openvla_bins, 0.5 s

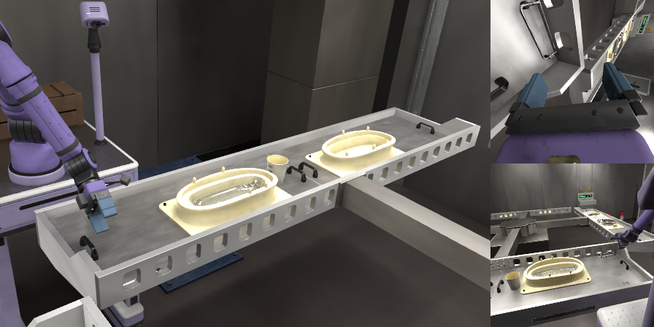R -391 159 1364, 47 83 -29, 43 -51 -75, 94. Camera 1850, 7 -89 -45

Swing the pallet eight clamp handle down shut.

128 112 122 128 128 128 254
